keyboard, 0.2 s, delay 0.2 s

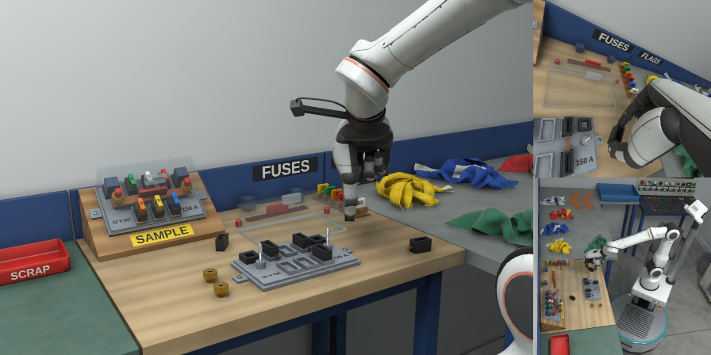R 153 313 965, 2 100 0, 11 -1 99, 19, tips 22 38 177, 21 95 179, 9 63 90, -14 59 81, -31 59 73. Base. Camera 415, 0 26 97, 100 2 0

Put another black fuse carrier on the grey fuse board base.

> a34 f8 s30 q13 x14
